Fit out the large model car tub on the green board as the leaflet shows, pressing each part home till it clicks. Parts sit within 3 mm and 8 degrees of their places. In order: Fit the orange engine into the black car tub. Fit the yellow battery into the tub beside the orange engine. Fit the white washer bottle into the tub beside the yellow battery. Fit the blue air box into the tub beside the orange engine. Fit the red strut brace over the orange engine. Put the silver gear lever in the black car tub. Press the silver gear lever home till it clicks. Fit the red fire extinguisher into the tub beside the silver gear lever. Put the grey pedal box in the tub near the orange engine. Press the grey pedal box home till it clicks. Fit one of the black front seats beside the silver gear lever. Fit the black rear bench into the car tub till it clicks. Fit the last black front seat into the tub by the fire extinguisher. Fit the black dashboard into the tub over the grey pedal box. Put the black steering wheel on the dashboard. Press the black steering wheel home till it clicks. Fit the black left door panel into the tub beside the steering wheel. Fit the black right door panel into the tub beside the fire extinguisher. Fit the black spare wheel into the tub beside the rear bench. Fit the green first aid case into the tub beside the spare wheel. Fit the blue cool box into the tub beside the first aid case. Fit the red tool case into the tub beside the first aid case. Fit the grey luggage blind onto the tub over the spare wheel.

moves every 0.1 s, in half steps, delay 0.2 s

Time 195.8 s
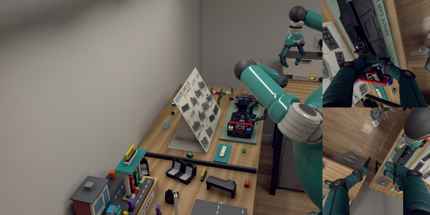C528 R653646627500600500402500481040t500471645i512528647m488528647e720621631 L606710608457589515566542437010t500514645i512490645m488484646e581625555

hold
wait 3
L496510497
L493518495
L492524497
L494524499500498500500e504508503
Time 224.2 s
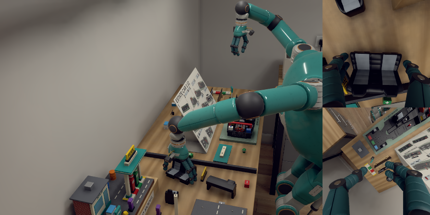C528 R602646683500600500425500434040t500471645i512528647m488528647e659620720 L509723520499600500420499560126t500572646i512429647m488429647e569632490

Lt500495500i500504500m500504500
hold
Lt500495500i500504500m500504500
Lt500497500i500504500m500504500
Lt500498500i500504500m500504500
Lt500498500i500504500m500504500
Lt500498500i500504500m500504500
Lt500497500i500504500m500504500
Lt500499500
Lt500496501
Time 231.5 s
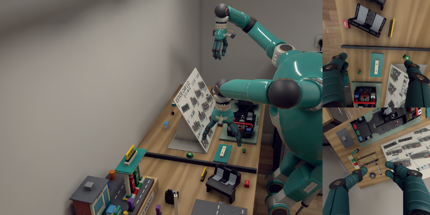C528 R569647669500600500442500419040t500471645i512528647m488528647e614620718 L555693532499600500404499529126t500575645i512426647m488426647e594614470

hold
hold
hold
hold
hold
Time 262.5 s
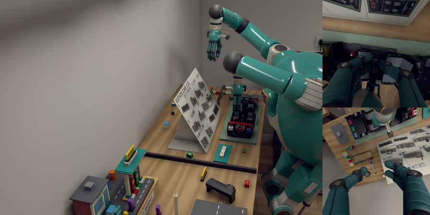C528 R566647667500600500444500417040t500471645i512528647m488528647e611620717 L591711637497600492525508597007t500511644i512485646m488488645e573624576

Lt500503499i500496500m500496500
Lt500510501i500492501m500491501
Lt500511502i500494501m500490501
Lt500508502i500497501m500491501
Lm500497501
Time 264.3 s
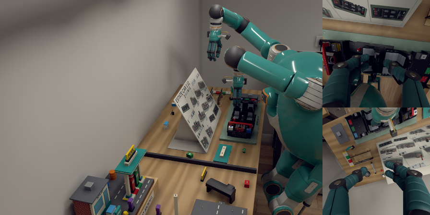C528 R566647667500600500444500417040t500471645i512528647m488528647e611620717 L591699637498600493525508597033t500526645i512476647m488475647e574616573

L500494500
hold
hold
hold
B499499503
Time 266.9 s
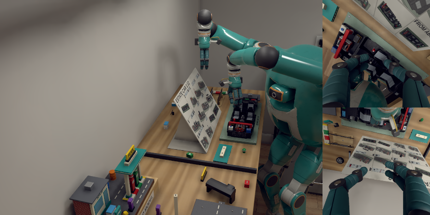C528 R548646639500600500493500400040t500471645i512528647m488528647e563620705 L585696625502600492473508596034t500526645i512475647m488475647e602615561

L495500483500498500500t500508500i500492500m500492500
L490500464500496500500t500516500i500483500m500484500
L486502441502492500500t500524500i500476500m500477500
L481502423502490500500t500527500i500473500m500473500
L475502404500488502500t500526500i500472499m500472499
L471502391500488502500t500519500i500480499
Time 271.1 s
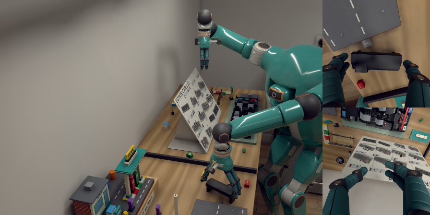C528 R548646639500600500493500400040t500471645i512528647m488528647e562620705 L549716490500600499425500566126t500572646i512429647m488429646e620640499

hold
Lt500496500i500504500m500505500
Lt500495500i500505500
Li500505500m500505500
Lt500497500i500504500m500505500
Lt500497500i500505500m500505500
Lm500505500
Lt500497500i500504500m500505500
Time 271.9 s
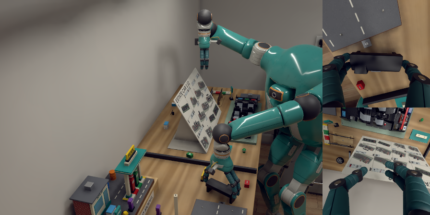C528 R548647639500600500493500400040t500471645i512528647m488528647e562620705 L549717490500600499425500566113t500566646i512436647m488437647e620640499

Lt500500499i500504500m500505500
Lt500502500i500504500m500499500
Lt500494502i500503501m500504501
Lt500480503i500510502m500512502
Lt500468502i500519502m500522501
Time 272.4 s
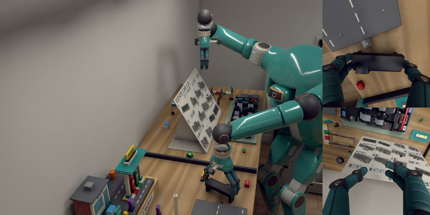C528 R548647639500600500493500400040t500471645i512528647m488528647e562620705 L549716490500600499425500566110t500567646i512440647m488440647e620640499

Lt500468501i500523501m500524501
Lt500469500i500525500m500526500
Li500525501
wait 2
L500484500
L500466502
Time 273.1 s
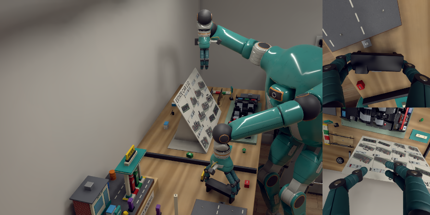C528 R548647639500600500493500400040t500471645i512528647m488528647e562620705 L549716490500600499425500566105t500563646i512440647m488441647e620640499

L504448513502498500500
L511442530502496500500
L523452565500494500500
L535470598500492500500
L542478615500490500500e521450496
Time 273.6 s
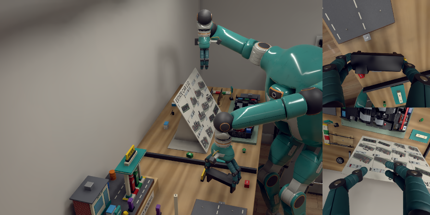C528 R548646638500600500493500400040t500471645i512528647m488528647e562620705 L551704498499600500423500564105t500563646i512440647m488441647e624631497

L545480620500488498500
L545482622500488498500
L545484622500488498500
L545482622500488500500
L545482622502488500500
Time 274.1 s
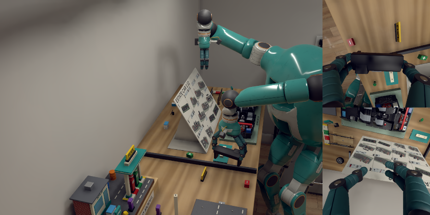C528 R548647639500600500493500400040t500471645i512528647m488528647e562620705 L563699530499600499417500556105t500563646i512440647m488441647e627620498

L543480622502488498500e477466538
L543480622500490498500e469464549
L543482622500490498500e467470557
L543482622502488500500e466470563
L543482622502488500500
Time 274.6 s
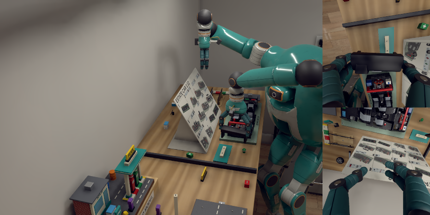C528 R548646639500600500493500400040t500471645i512528647m488528647e563620705 L575694563499600499412500547105t500563646i512440647m488441647e620611510

L543480622500488500500
L543482622500488498500
L543486620500488498500
L541504611500490500500
L535526598502492500500e475498591
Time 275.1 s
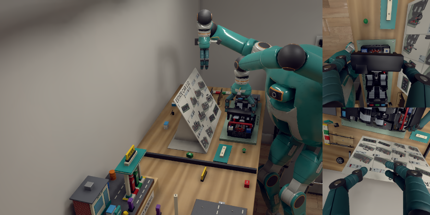C528 R548647639500600500493500400040t500471645i512528647m488528647e563620705 L588689597500600499407500536105t500563646i512440647m488441647e612604532

L523550565502494500500
L509562528
L503552507
L500534500
L500520498
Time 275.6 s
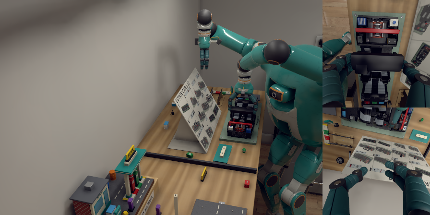C528 R548647639500600500493500400040t500471645i512528647m488528647e562620705 L593701612499600499405500532105t500563646i512440647m488441647e606607548

L500510498
L500504500
hold
hold
hold
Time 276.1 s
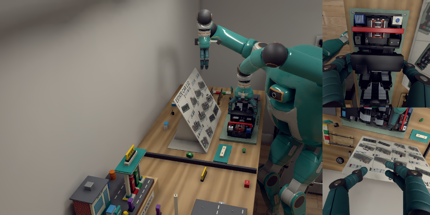C528 R548647639500600500493500400040t500471645i512528647m488528647e562620705 L593704612499600499405499532105t500563646i512440647m488441647e605609549

hold
L498510498
L499520496
L501528496
L501528496500500498500
L500522498
L498514500
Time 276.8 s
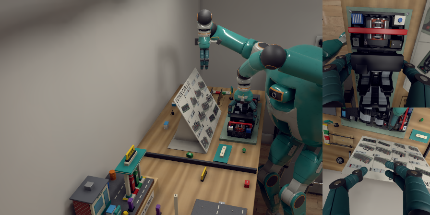C528 R548647639500600500493500400040t500471645i512528647m488528647e562620705 L593710611500600499405500532105t500563646i512440647m488441647e604612549

L500508500
L500504500
hold
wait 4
L500510500t500461499i500530500m500531500
L500516500t500459499i500531500m500533500
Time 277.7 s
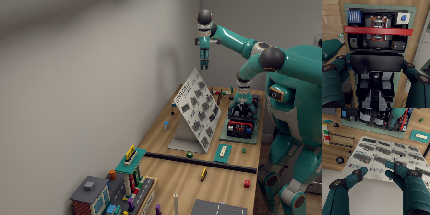C528 R549647639500600500493500400040t500471645i512528647m488528647e562620705 L593712611500600500405500532105t500563646i512440647m488441647e603613549

L500522498i500532500
L500528498t500459498
hold
hold
hold
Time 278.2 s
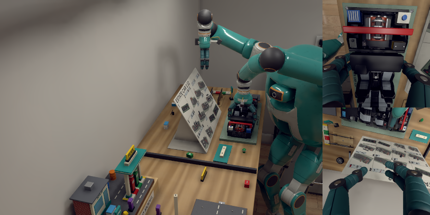C528 R549647638500600500493500400040t500471645i512528647m488528647e562620705 L593712611500600500405500532105t500562645i512440646m488440646e603614549

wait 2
L500512498
L500502498t500470501i500525501m500525501
L500502498t500490501i500508501m500508501
L500502498t500501500i500499500m500499500
Lt500502500i500498500m500498500
Lt500502500i500497500m500497500
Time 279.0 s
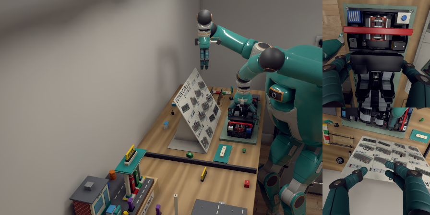C528 R548647639500600500493500400040t500471645i512528647m488528647e562620705 L593712611500600500405500532106t500563645i512439646m488440646e603614549

Lt500503500i500496500m500496500
Lt500506500i500494500m500493500
Lt500504500i500496500m500495500
hold
Lt500499500
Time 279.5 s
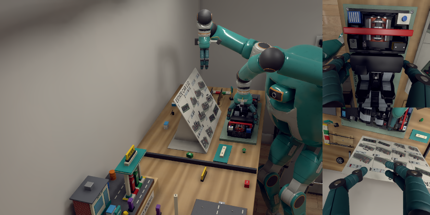C528 R548646639500600500493500400040t500471645i512528647m488528647e562620705 L593712611500600500405500532121t500570645i512432646m488432646e603614549

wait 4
R496484501e502490498 L500482500
R489474506500504500500e506482499 L500462500t500495500i500505500m500505500
R469486517500510500500e507490505 L501442492t500487500i500513500m500513500
R446510529500516500500 L506434477500502500500i500513500m500513500
R426530539500520500500 L511446439500506500500t500491500i500512500m500513500
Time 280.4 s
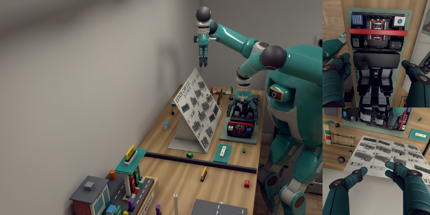C528 R545643640500600500489500401040t500471645i512528647m488528647e563618705 L593705610500600500405500532110t500564645i512437647m488437646e605609547

R415544545500524500500 L517470404500510500500t500495500i500513500m500513500
R410552547500526500500 L521482384500512500500t500496500i500513500m500513500
R410556549500526502500 L524484378500512500500t500495500i500505500m500506500e563488387
R414566547502524502500 L524486378500512498500t500493500i500505500m500505500e573494389
R421576543502522500500 L524486378498512498500t500491500e582498395
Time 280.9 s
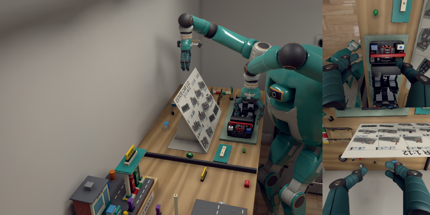C528 R523655653501600500467500406040t500471645i512528647m488528647e564623709 L598695585499600500409499540081t500553645i512455646m488455646e618603521

R435588535500520502500 L522484378498512500500t500499500i500504500m500504500e593502401
R448602527500516502500 L522486378500512500500t500488500i500513499m500513499e602512407
R464602520500510502500 L524486378500512500500t500497500i500501500m500501500e608518418
R480596511500506502500 L522486378498512500500t500498500i500501500m500500501e610520431
R491582506 L522486378498512500500t500501500i500494501m500494501e612524443
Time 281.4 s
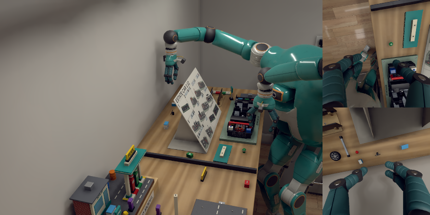C528 R506680662501600500452500412040t500471645i512528647m488528647e563630710 L604691551499600501414499551061t500542645i512463646m488464646e644605494

R498564502 L522486380500512500500e609526457
R500542500 L523486386500512500500e601528468
R500524498500500500500 L519486396498512500500i500499500e585522479
R500514500 L515490417498510500500
R500510500 L509494441498506500500
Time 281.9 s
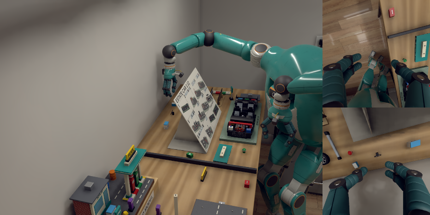C528 R505695663500600500451500413040t500471645i512528647m488528647e563634710 L610687519499600501420499560068t500543645i512458647m488458647e672612482

L505496460498504500500
L504496476
L502498488
L501500496
hold
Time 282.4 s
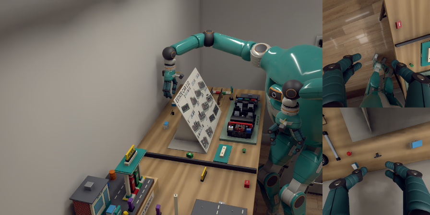C528 R505696663500600500451500413040t500471645i512528647m488528647e562634710 L611686509500600500422500563068t500543645i512458647m488458647e679615481

hold
Re500488498
Re501478496
Re501476494 Le497494504
Re501480492
Re503478494
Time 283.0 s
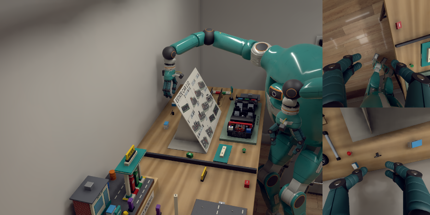C528 R505696663500600500451500413040t500471645i512528647m488528647e563630710 L611686509500600500422500563068t500543645i512458647m488458647e679613481

Re503476494
Re499480492
Re503476492
Re502474490
Re502476490
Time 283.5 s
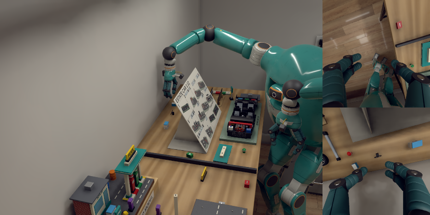C528 R505696663500600500451500413040t500471645i512528647m488528647e563624708 L611686509500600500422500563068t500543645i512458647m488458647e679613481

Re500480490
R500502500e502478490
Re500476488 Le500506498
Re501476486
Re501474484
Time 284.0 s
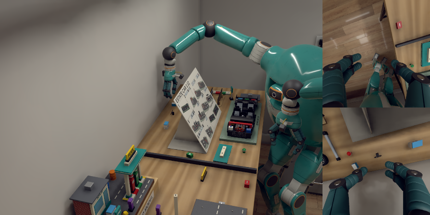C528 R505696663500600500451500413040t500471645i512528647m488528647e563618705 L611686509500600500422500563068t500543645i512458647m488458647e679614481

Re501478486
hold
hold
hold
R500514500 Lt500493500i500506500m500506500
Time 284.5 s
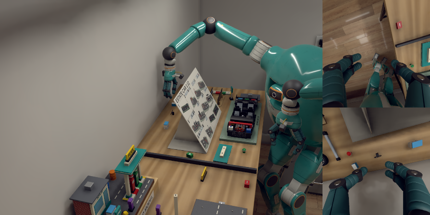C528 R505696663500600500451500413040t500471645i512528647m488528647e563614702 L611686509500600500422500563068t500543645i512458647m488458647e679614481

R500530500e492518501 Lt500488500i500512500m500512500
R500548500e489530504 Lt500488500i500512500m500512500
R500556500e487536504 Lt500488500i500512500m500512500
R500554500e487534502 Lt500491499i500507499m500507499
R500546500e490524498 Lt500498500i500503500m500503500
R500530500e491510492 Lt500493498i500507498m500507498
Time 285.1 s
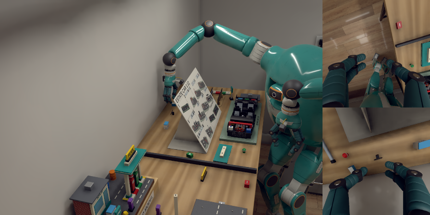C528 R505707663500600500451500413040t500471645i512528647m488528647e561621703 L611686509500600500422500563041t500529646i512471647m488471647e679614481

R500518500e497502495 Lt500483494i500515496m500515496
R500510500e496504497 Lt500496499i500503499m500503499
R502506500 Lt500505502i500497501m500497501
R500502500
hold
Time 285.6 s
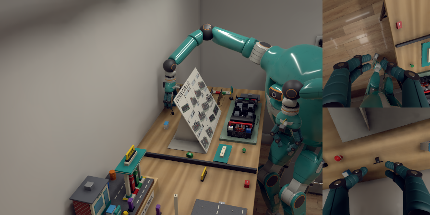C528 R505714663500600500451500413040t500471645i512528647m488528647e560623702 L611686509500600500422500563019t500518642i512481645m488481645e679614481

Lm500498501
hold
hold
R494512497500498500500
R491522494500496500500
R493532495
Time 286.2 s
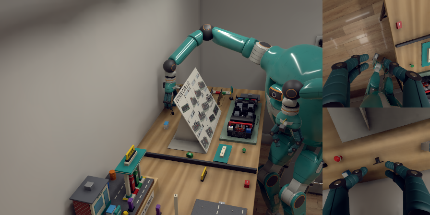C528 R504715663500600500451500413040t500471645i512528647m488528647e559623701 L611686509500600500422500563034t500526645i512475646m488475647e679614481

R494534497
R498528500
R500518500
R500510500
R500506500
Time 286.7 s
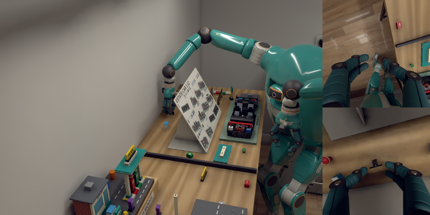C528 R503722662500600500452500412040t500471645i512528647m488528647e557627699 L611686509500600500422500563034t500526645i512475646m488475647e679614481

hold
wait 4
Rt500505500i500495500m500494500
hold
Ri500495500
Rt500504500i500495500m500494500
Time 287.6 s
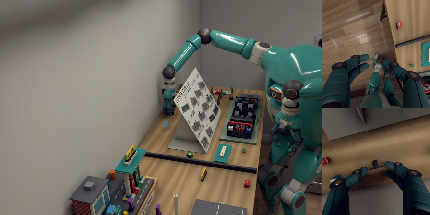C528 R503723662500600500452500412033t500474645i512525647m488525647e556627699 L611686509500600500422500563034t500526645i512475646m488475647e679614481

Rt500504500i500495500
Rt500500501i500499500m500499500
Rt500503499i500497499m500498499
Rt500505498i500495498m500497498
hold
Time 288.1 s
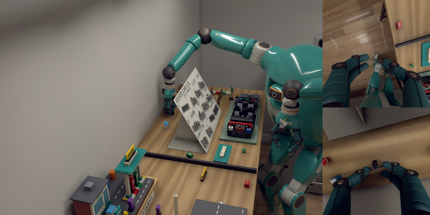C528 R503723662500600500452500412028t500476646i512522647m488520647e556627699 L611686509500600500422500563034t500526645i512475646m488475647e679614481

Rt500506498i500494498m500496499
Rt500505499m500498500
hold
hold
hold
R500488500
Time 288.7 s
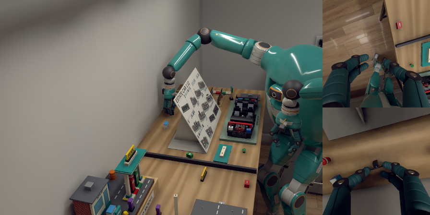C528 R503723662500600500452500412024t500478645i512522647m488516645e556627699 L611686509500600500422500563034t500526645i512475646m488475647e679614481

R500476500
R500460500
R500452500
R500454500
R500462500e509480504
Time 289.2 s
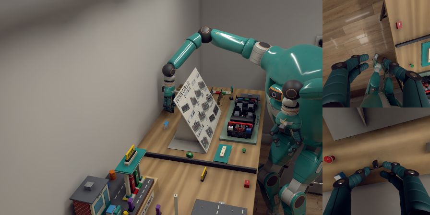C528 R503717662500600500452500412024t500478645i512522647m488516645e558624701 L611686509500600500422500563034t500526645i512475646m488475647e679614481

R500470498e506488503
R500480498e502494500
R500490502
hold
hold
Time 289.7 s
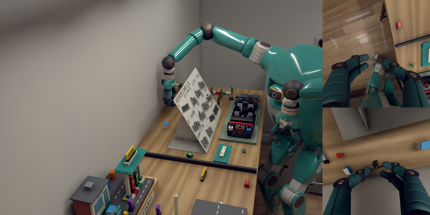C528 R503708662500600500452500412024t500478645i512522647m488516645e560622702 L611686509500600500422500563034t500526645i512475646m488475647e679614481

hold
B499500496
B496499486
B492498472
R502500502 B488497458
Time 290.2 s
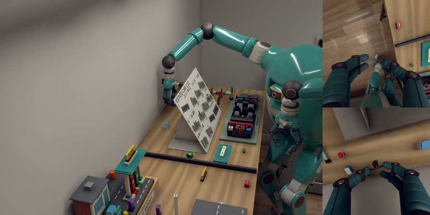C528 R504708665500600500451500413024t500478645i512522647m488516645e562622704 L610686510500600500423500564034t500526645i512475646m488475647e677614481

B484497446
B481497437
B480496431
B479496428
B479496428
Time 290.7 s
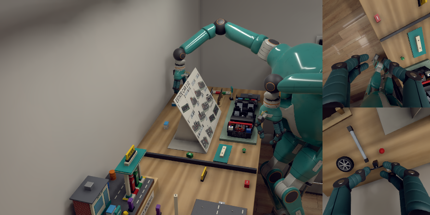C528 R526708703500600500434500425024t500478645i512522647m488516645e590622729 L597686529500600500438500579034t500526645i512475646m488475647e656614487

B480496432
B483497439
B486497449
B489498461
B492498474
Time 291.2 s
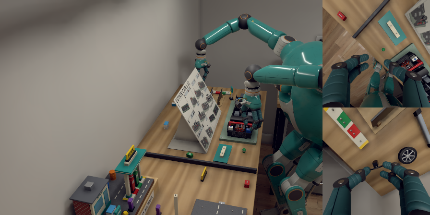C528 R560708741500600500418500443024t500478645i512522647m488516645e628622750 L586686555500600500459500591034t500526645i512475646m488475647e634614500

B497499489
hold
hold
hold
hold
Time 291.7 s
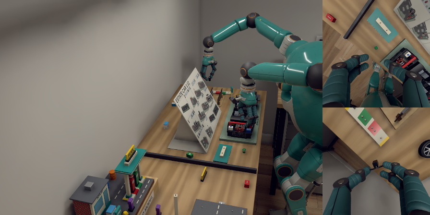C528 R566708747500600500415500447024t500478645i512522647m488516645e636622753 L585686560500600500463500593034t500526645i512475646m488475647e630614503

hold
hold
hold
hold
hold
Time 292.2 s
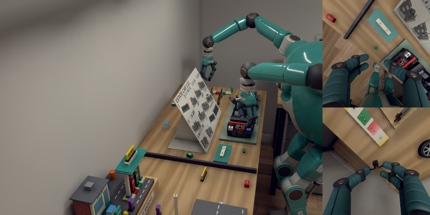C528 R567708747500600500415500447024t500478645i512522647m488516645e636622753 L585686560500600500463500593034t500526645i512475646m488475647e630614503

hold
R500486500
R501470496
R506458479500506500500
R514458456500512500500
R524472425500520498500
R530486400498526498500e499480492
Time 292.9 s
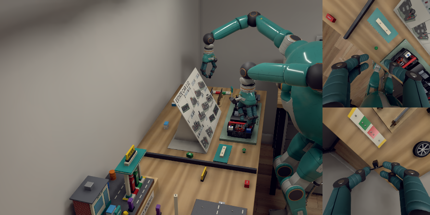C528 R568700742500600500413500451024t500478645i512522647m488516645e638619754 L585686560500600500463500593034t500526645i512475646m488475647e630614503

R535492384498530498500e490478486
R538494379498532498500e483478481
R538496379500534498500e474478475
R538494379500534498500e467478470
R536492379498534498500e460474460
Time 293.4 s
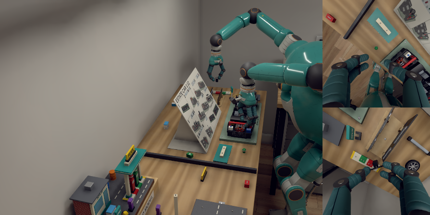C528 R577698711502600500403502477024t500478645i512522647m488516645e635613750 L585687560500600500463500593034t500526645i512475646m488475647e630614503

R538496381498534498500e454476451
R536496379498532498500e451472442
R536494379498532498500e449470432
R538494379498534498500e449470422
R538496381498534498500e453470414
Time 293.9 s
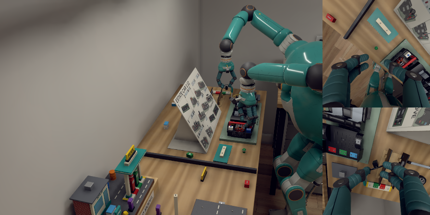C528 R587696677503600499400503507024t500478645i512522647m488516645e622606735 L585686560500600500463500593034t500526645i512475646m488475647e630614502

R536494379498534498500
R536494379500534498500
R536494380500532498500
R536494380498532498500e478480388
R535494384498532498500e487480390
